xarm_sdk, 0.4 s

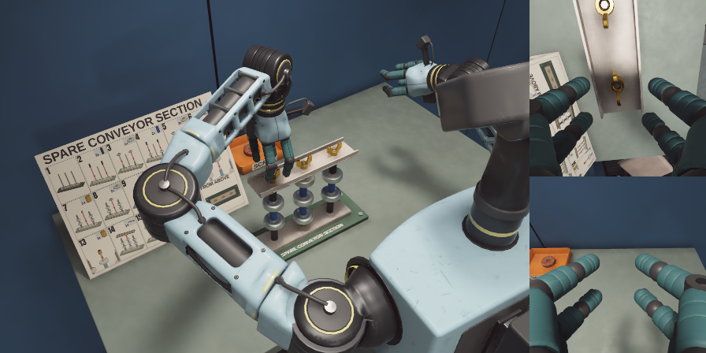R 584 -278 291, 90 7 -44, 8 -100 -1, 30, tips 19 -23 131, 19 23 131, -19 24 131, -19 -23 131. L 486 99 262, 0 0 -100, -100 7 0, 49, tips 19 34 131, 19 -32 132, -19 -32 132, -19 32 132. Base. Camera -211 439 941, 67 -31 -68, -45 -89 -4
right.set_servo_cartesian([584.4, -277.7, 291.5, -179.3, -64.0, 3.7])
right.set_gripper_position(225)
right.move_thumb(18.6, -23.0, 131.1)
right.move_index(18.6, 22.8, 131.2)
right.move_middle(-18.6, 23.6, 131.3)
right.move_ring(-18.6, -23.1, 131.0)
left.set_servo_cartesian([486.4, 99.1, 262.3, 179.9, 0.2, -94.1])
left.set_gripper_position(374)
left.move_thumb(18.6, 33.7, 131.1)
left.move_index(18.6, -31.6, 131.5)
left.move_middle(-18.6, -32.0, 131.7)
left.move_ring(-18.6, 31.6, 131.7)
base.move(0.0, 0.0, 0.0)

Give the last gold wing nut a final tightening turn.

right.set_servo_cartesian([584.1, -278.0, 291.5, -179.2, -64.0, 3.7])
right.set_gripper_position(223)
right.move_thumb(18.6, -22.6, 131.0)
right.move_index(18.6, 22.4, 131.1)
right.move_middle(-18.6, 23.4, 131.2)
right.move_ring(-18.6, -22.8, 130.9)
left.set_servo_cartesian([465.2, 163.4, 301.4, 179.9, 0.3, -94.0])
left.set_gripper_position(458)
left.move_thumb(18.6, 38.3, 130.8)
left.move_index(18.6, -37.6, 131.1)
left.move_middle(-18.6, -38.5, 131.2)
left.move_ring(-18.6, 37.6, 131.3)
base.move(-0.1, 0.0, 0.0)
